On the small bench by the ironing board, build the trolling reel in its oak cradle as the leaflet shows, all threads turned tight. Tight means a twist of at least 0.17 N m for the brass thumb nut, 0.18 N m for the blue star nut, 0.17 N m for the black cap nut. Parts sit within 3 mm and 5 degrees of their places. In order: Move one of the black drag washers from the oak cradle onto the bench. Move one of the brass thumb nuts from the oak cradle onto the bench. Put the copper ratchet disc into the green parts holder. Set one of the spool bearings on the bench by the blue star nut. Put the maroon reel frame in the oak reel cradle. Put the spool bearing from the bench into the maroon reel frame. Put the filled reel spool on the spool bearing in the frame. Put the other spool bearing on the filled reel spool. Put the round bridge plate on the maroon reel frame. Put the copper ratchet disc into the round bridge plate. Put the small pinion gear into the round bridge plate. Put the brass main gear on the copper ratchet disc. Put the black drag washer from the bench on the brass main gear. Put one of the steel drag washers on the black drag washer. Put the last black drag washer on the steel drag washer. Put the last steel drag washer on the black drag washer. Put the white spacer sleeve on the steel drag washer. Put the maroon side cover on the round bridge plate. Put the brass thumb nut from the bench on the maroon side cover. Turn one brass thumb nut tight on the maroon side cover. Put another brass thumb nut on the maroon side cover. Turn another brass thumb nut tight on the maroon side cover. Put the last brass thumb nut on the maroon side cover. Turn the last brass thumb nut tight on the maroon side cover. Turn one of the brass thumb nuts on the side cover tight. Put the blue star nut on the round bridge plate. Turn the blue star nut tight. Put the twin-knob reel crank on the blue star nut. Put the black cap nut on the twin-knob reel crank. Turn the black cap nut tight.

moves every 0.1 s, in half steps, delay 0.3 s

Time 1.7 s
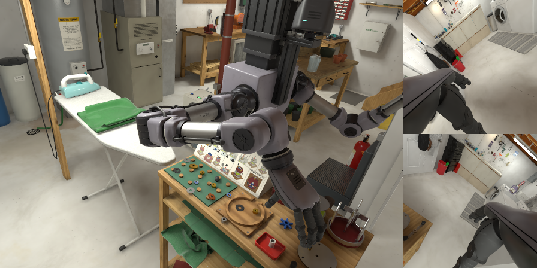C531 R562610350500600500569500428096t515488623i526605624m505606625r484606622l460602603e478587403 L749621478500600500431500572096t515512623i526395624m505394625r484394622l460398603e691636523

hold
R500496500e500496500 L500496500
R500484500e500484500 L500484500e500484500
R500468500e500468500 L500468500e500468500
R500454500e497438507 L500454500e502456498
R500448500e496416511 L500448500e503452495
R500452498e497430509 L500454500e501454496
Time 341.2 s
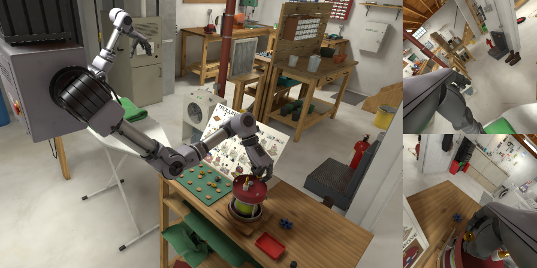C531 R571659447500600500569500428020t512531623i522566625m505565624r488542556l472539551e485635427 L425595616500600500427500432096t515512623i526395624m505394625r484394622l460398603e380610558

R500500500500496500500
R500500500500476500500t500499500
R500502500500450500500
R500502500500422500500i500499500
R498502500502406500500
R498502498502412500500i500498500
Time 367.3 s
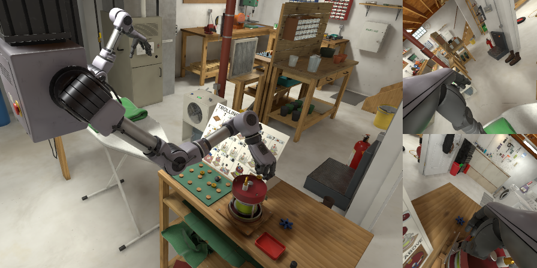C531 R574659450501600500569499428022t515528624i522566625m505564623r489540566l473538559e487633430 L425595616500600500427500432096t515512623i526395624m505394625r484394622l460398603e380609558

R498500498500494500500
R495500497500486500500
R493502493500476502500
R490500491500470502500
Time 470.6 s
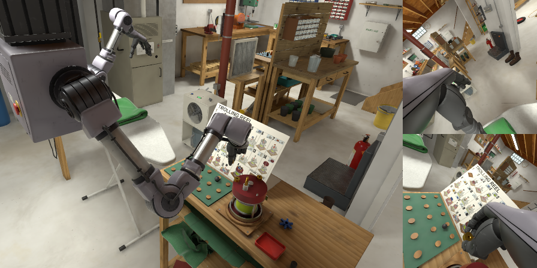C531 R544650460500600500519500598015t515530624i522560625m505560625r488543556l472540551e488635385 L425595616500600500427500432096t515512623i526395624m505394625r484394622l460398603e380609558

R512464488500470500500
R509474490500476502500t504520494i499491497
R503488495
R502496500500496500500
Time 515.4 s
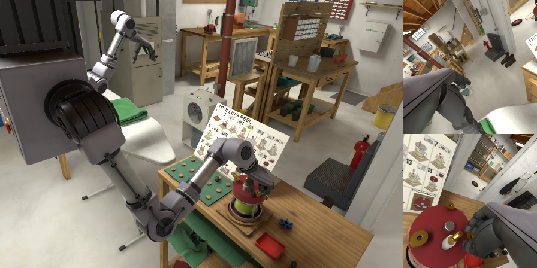C531 R565660425500600500596500528017t514532623i522562624m505568624r489540562l473537556e483646372 L434595591500600500427500432096t515512623i526395624m505394625r484394622l460398603e389609533

R498498500502432502500m500496501
R498500500502484502500t500499500m500500499
R500500500502536500500t501509498i500496499m500497498r500500499l500500499
R498502502502576500500t501517495i499491498m500494497r500500497l500500498
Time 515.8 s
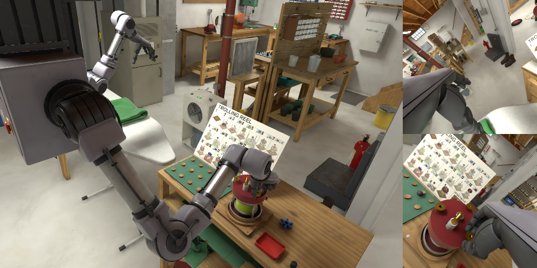C531 R564659424500600499553501585021t515530624i522565625m505567625r489540565l473537558e494635353 L434595591500600500427500432096t515512623i526395624m505394625r484394622l460398603e389609533

R500500502502596500500t502522493i499489497m500490497l500500497
R500500502500606500500m500491497r500500497
R502500502498608500500t502513496i500495499m500492498
R502500500498594500500t501504499i500498500m500497499r500500501l500500501
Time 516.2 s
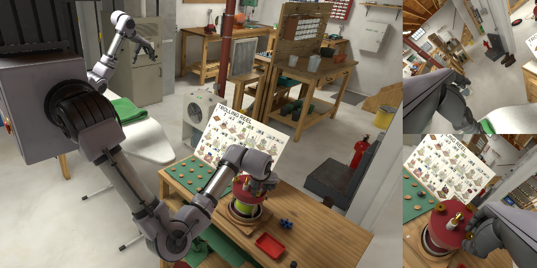C531 R564659424500600500566500575016t516533623i522563624m505565624r489540565l473537558e492637354 L434595591500600500427500432096t515512623i526395624m505394625r484394622l460398603e389609533

R502500498498574498500t501499500i500501500m500500499
R502500498496544499500t502499500i500502500m500500499
hold
hold
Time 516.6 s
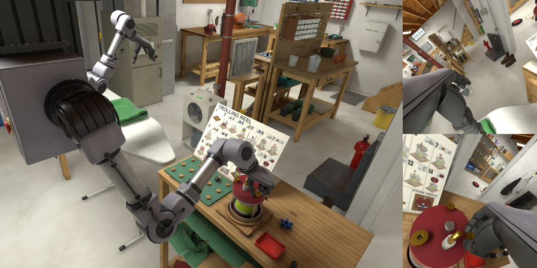C531 R564659425499600502599500514015t513534623i522561625m505566625r489540563l473537556e482647376 L434595591500600500427500431096t515512623i526395624m505394625r484394622l460398603e389610533

hold
hold
R500500498500474500500
R498500498500446500500
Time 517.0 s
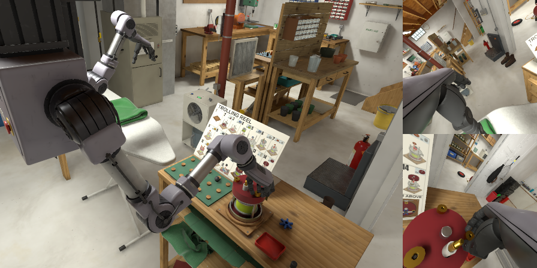C531 R565659425500600500600500494018t515532624i522564625m505567624r489540564l473537557e480648384 L434595591500600500427500432096t515512623i526395624m505394625r484394622l460398603e389609533

R499500496500420500500t500501499i500498499
R500500498502408500500t500501499
R498500498502414500500
R498500498502430502500t500497501i500503501m500500501r500500502l500500502
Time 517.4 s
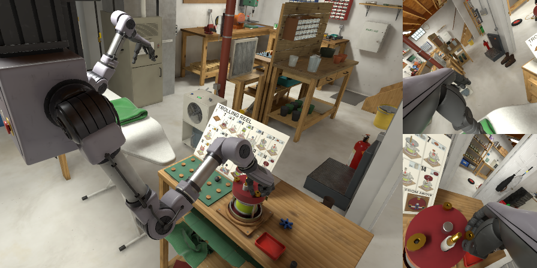C531 R565659424500600499598500519019t515532624i522565625m505567624r489540564l473537557e481647378 L434595591500600500427500432096t515512623i526395624m505394625r484394622l460398603e389609533

R498498500502458502500t500496501m500497501
hold
Rm500495500
Rt500506499i500497499m500497498
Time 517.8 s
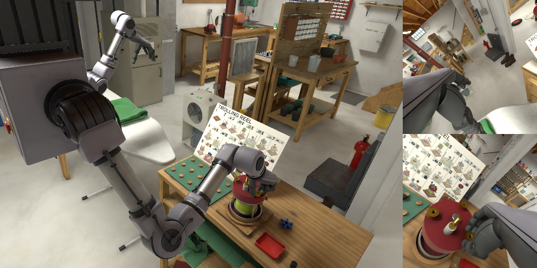C531 R564659424500600499573500568020t515531623i522565625m505567625r489540565l473537558e489640358 L434595591500600500427500432096t515512623i526395624m505394625r484394622l460398603e389609533

R500502500t501518495i499491498m500492496r500500497l500501498
Rt503529489i499486495m500487493l500500497
Rt503524490i499489496r500500497
R500500500500504500500t502518494i499493498m500489496r500500497l500500498
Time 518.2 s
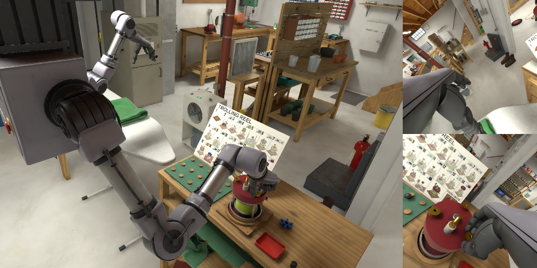C531 R564659424500600500571500570019t515531624i522565625m505565625r489540566l473537559e491639356 L434595591500600500427500432096t515512623i526395624m505394625r484394622l460398603e389609533

R500500500500524500500l500500498
R500500502500550500500r500500497l500500498
R500500502500578500500t502519493i499492498r500500497l500500498
R502500500498592500500t503522491i499491497m500487495l500501498
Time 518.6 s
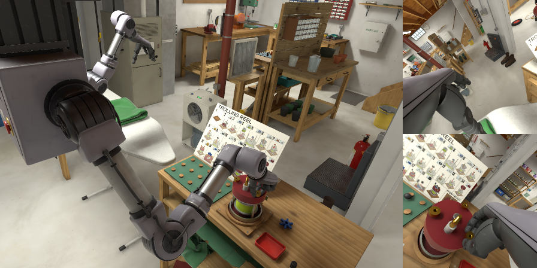C531 R564659424500600500573500568014t515534623i522562624m505565625r489540562l473538556e490639356 L434595591500600500427500432096t515512623i526395624m505394625r484394622l460398603e389609533

R502500498498588500500t504524490i499491497m500485494r500501497l500501498
R501500496496572501500t505525489m500483493l500501498
R501500494496542499500l500501498
Rt503523491m500480492r500501499
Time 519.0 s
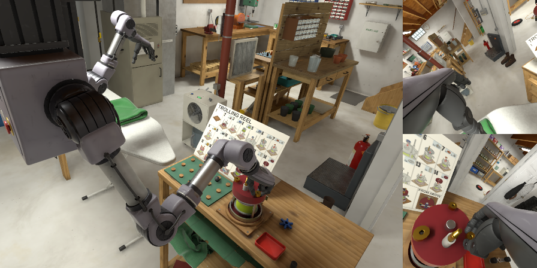C531 R564659425499600501598500520013t513535623i522559624m505566625r489540559l473538553e483646371 L434595591500600500427500431096t515512623i526395624m505394625r484394622l460398603e389610533

R499502496498502500500t499514494i500496499l500501499
R499502496
Rt499513495m500488496r500501499
Rt499510496i500496499m500492497
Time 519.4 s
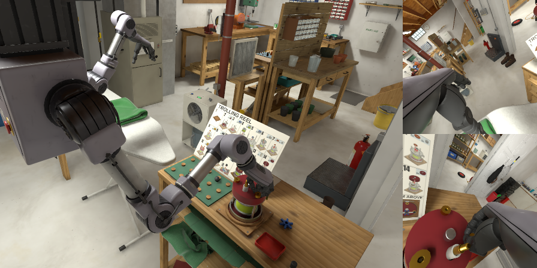C531 R565659425500600501600500495001t518543621i521554622m505565625r488542556l472539551e480648383 L434595591500600500427500432096t515512623i526395624m505394625r484394622l460398603e389609533

Rt499509496m500492497
Rt498506498i500498500m500494498r500500501l500500501
Rt497496501i500504501m500500499r500498505l500499504
Rt496485503i501510502m500506501r500498508l501498506
Rt496482503i501511502m500507501r500500507l500499505
Rt495480503i501512502m500507501r500499506l500499505
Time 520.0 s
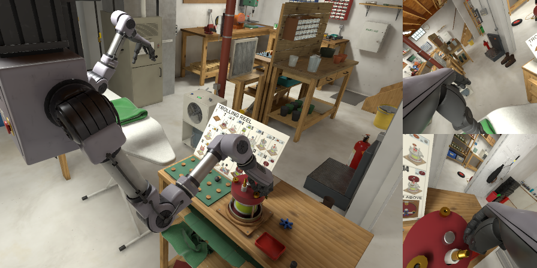C531 R565659425500600501600500494000t519544621i521555623m505559624r488543556l472540551e480648384 L434595591500600500427500432096t515512623i526395624m505394625r484394622l460398603e389609533

Rt496485502
Rt499495500m500502500
Rt500501500m500499500
Rt501504500i500499500m500499500
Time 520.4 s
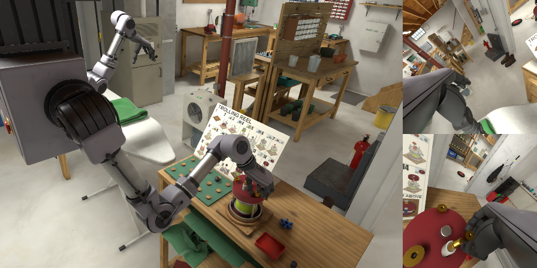C531 R564659424500600500600500494025t515527624i522567625m505567625r489541565l473538558e480648384 L434595591500600500427500432096t515512623i526395624m505394625r484394622l460398603e389609533

Rt501506500m500498500
Rt501509498i500496499m500497498r500500498l500500498
Rt501512497i500495499m500495498r500500497
Rt500498500i500500501m500501500r500500501l500500501
R500500500500484500500r500500502
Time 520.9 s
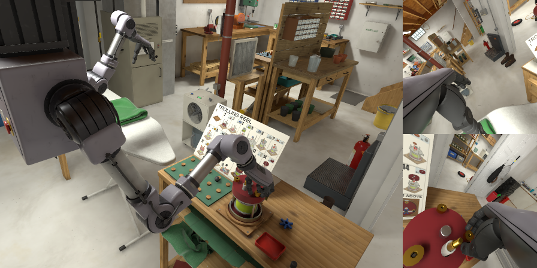C531 R564659424500600500600500495025t515527624i522568625m505567625r489540566l473538559e480648383 L434595591500600500427500432096t515512623i526395624m505394625r484394622l460398603e389609533

R500500500500460500500t499493502i500502501
R500502498500432500500t500497501m500501501
R498502500500410500500
R496502499500408500500t500501500
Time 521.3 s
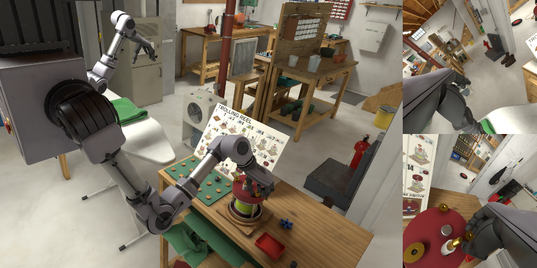C531 R565659424500600500600500502023t515528624i522566626m505567625r489540566l473538560e481648382 L434595591500600500427500432096t515512623i526395624m505394625r484394622l460398603e389609533

R496502499502422502500t500502500i500499500m500499500
R498502500502448502500t500505500i500495500m500495500
R498502500502478502500t500506500i499493500m500494500
Rt500505500m500494500
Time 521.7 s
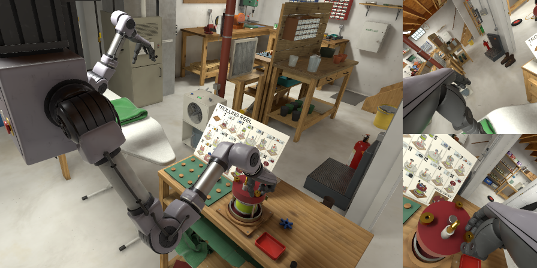C531 R564659424501600499582500558026t515526625i522567626m505568626r489540566l473538560e486643364 L434595591500600500427500432096t515512623i526395624m505394625r484394622l460398603e389609533

Rt500502499i500498499m500498499
Rt501509497i500496498m500494497r500500498l500500498
Rt501517494i499492497m500491496r500500497
R500502500500516500500t502518494i499491497m500489496l500500497
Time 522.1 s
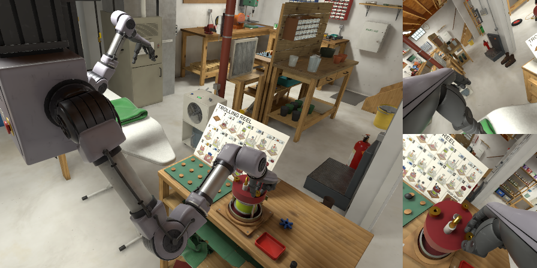C531 R564659425500600500571500570017t515531625i522562626m505564626r489540566l473538560e490639356 L434595591500600500427500432096t515512623i526395624m505394625r484394622l460398603e389609533

R500500500500540500500t502521492i499489496m500487494r500500497
R500500500500566500500t502518494i499492497m500489496r500500497l500500498
R502500500498588500500t503520493i499491497m500488495l500500498
R502500498498592500500t502517494i499493498m500489495r500500497l500500498
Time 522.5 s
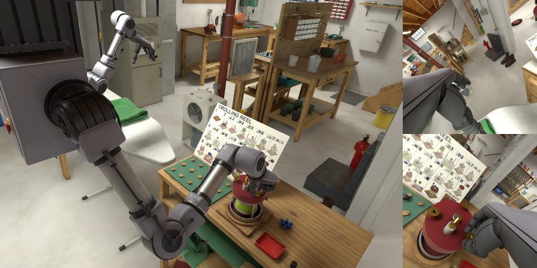C531 R564659425500600500576500564015t515533624i522561625m505564625r489540563l473538557e490640357 L434595591500600500427500432096t515512623i526395624m505394625r484394622l460398603e389609533

R500500498498582500500t504519493m500487495l500500498
R499502496498552500500m500485494r500501497l500500498
R499502496498524500500l500501498
Rt502516494m500486495r500501498l500501498
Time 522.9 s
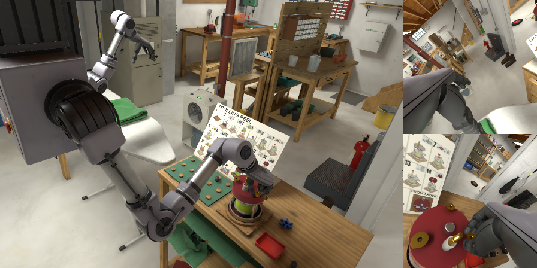C531 R564659425500600501599500511011t514535623i521557624m505565625r489540560l473538555e482647375 L434595591500600500427500431096t515512623i526395624m505394625r484394622l460398603e389610533

Rt499511496r500501498l500501498
Rt498509497m500488496
Rt499504498i500499500m500494498r500501500
Rt500500499i500501500m500499500r500499501l500500501
Rt501500500m500501500
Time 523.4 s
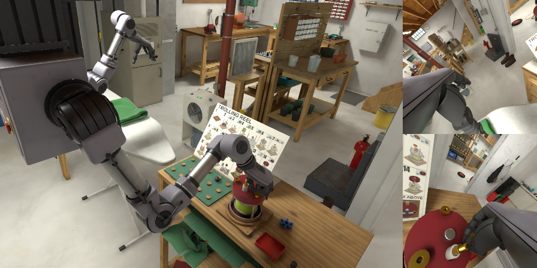C531 R564659425500600501600500494004t518540622i521554623m505565626r488542556l473539552e480648384 L434595591500600500427500432096t515512623i526395624m505394625r484394622l460398603e389609533

Rt501500500
Rt500499500i500501500m500501500
Ri500502500m500501500
Rt498496500i500504500m500503500
Ri500504500
Ri500504500
Rm500501500
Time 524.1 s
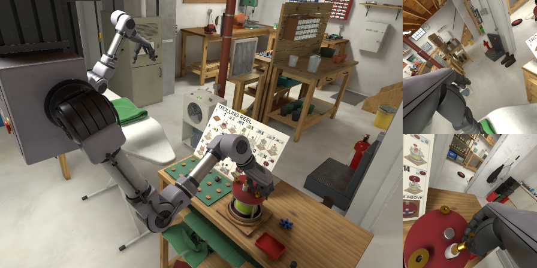C531 R564659425500600501600500494009t519537622i521556623m505568626r488541557l473539553e480648384 L434595591500600500427500432096t515512623i526395624m505394625r484394622l460398603e389609533

Rt500501500
Ri500502501
hold
Ri500501501
hold
R501502496498484500500
R501502494498458500500
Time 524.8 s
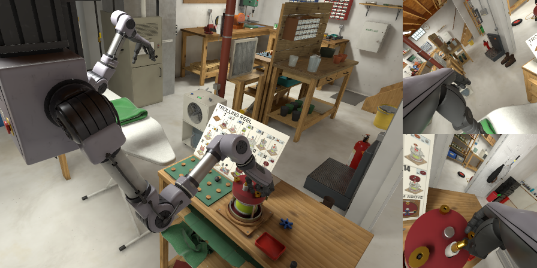C531 R564659425500600501600500494015t517535622i522559623m505570625r488541557l473539553e480648384 L434595591500600500427500432096t515512623i526395624m505394625r484394622l460398603e389609533

R501502492500430500500i500500501
R500502490500408500500
R501500492500406500500i500499500
R499500494500422500500t498498500i500501500r500500503l500499502
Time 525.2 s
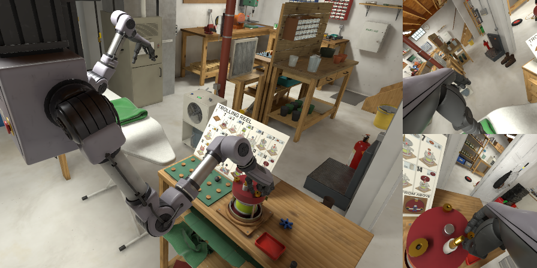C531 R564659425500600500599500513015t517535622i522560624m505570625r488541557l473539553e481647380 L434595591500600500427500432096t515512623i526395624m505394625r484394622l460398603e389609533

R499500496502448500500t496494502i500502501m500496500r500499509l500499507
R499500496502474500500m500493500
Rm500495500
Rm500495500l500500501
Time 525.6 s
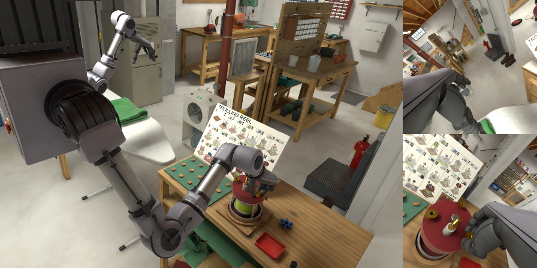C531 R564659424500600499576500566019t518533623i522563625m505570625r488541559l473538554e489641359 L434595591500600500427500432096t515512623i526395624m505394625r484394622l460398603e389609533

Rt501509498i500494498m500496498
Rt502521493i499488496m500491495r500500497l500500498
Rt503531488i499483494m500486493l500500497
Rt503527488i499483494r500500497
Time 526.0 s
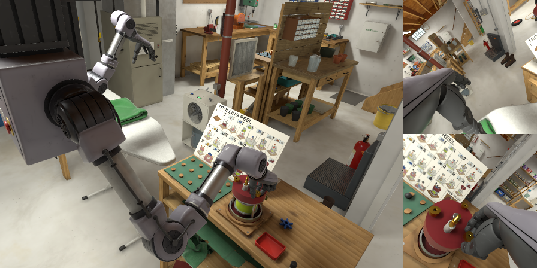C531 R564659424500600500571500570022t515528625i522565626m505565626r489540566l473538559e490638355 L434595591500600500427500432096t515512623i526395624m505394625r484394622l460398603e389609533

R498500500500516500500m500486494r500500497l500500498
R500500500500540500500r500500497l500500498
R500500500500566500500l500500498
R502500500498590500500t505525489r500500497l500500498
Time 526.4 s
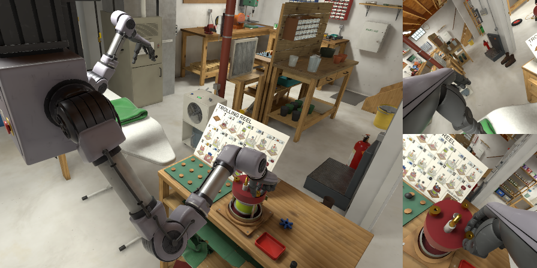C531 R564659424500600500572500570014t515534623i522563625m505564625r489540563l473538557e490638355 L434595591500600500427500432096t515512623i526395624m505394625r484394622l460398603e389609533

R502500498498592500500t506524491i499486495m500487495l500501498
R500500498498578500500t507523491r500501497l500501498
R499500496498552500500t508522492i499488496m500488495l500501498
R499500496496524501500t506520492i499490496l500501498
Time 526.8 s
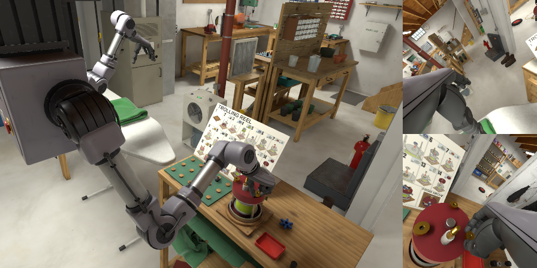C531 R564659424500600501597500525014t512534623i522561625m505564625r489540559l473538554e484645369 L434595591500600500427500431096t515512623i526395624m505394625r484394622l460398603e389610533

Rt505519493i499492497r500501499
Rt505518493l500501499
Rt505517494i499493498m500488495r500501499
Rt502508498i500497499m500494498
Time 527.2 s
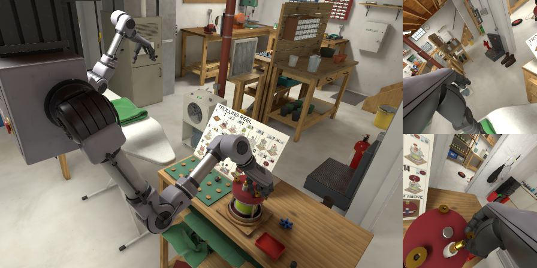C531 R564659425500600501600500494013t514534623i522559624m505565625r488541557l472539552e480648383 L434595591500600500427500432096t515512623i526395624m505394625r484394622l460398603e389609533

Rt499500500i500499500m500500501r500499501
Rt500499500i500501500m500501500r500499501
Rl500499500
Rt501500499i500501499m500501499
Rt500499500i500501500m500501500
Rt500498500i500502500m500502500
Ri500501500m500502500
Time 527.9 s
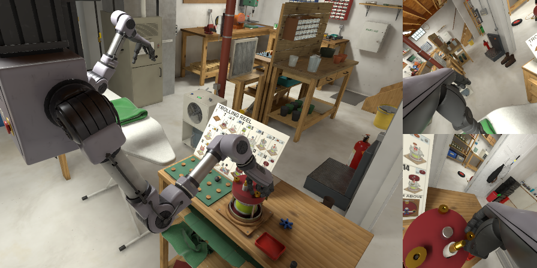C531 R564659424500600500600500494017t514532623i522562625m505567626r488541557l472540551e480648383 L434595591500600500427500432096t515512623i526395624m505394625r484394622l460398603e389609533

Ri500499499m500501500
Ri500498499m500499500
Ri500497499m500498500
Rm500498500
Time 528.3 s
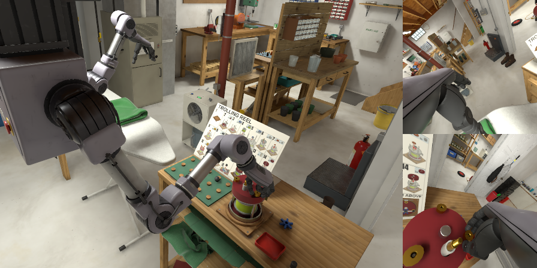C531 R564659424500600500600500494022t514531623i522566625m505569625r488541557l472539551e480648383 L434595591500600500427500432096t515512623i526395624m505394625r484394622l460398603e389609533

Ri500496499
R500500500500484500500m500499500
R500502500500460500500
R500500498500432500500i500496499
R498500500502410500500i500496499
R496500501502406500500
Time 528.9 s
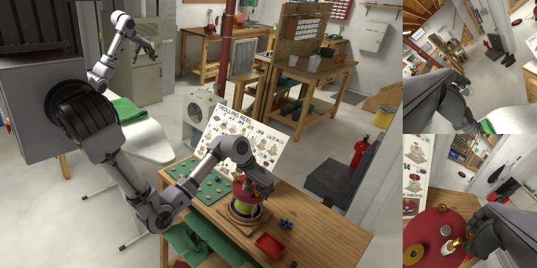C531 R564659424500600500600500498021t514531623i522565625m505567625r488541557l472539551e481648382 L434595591500600500427500432096t515512623i526395624m505394625r484394622l460398603e389609533

R492500503502418500500t501499501i500499500m500499500r500500502l500500502
R491502506502446502500t501501501i500501500m500496500r500499509l500498508
Rt501502501m500495500
R498502502502492502500t500504500i500502500m500499499
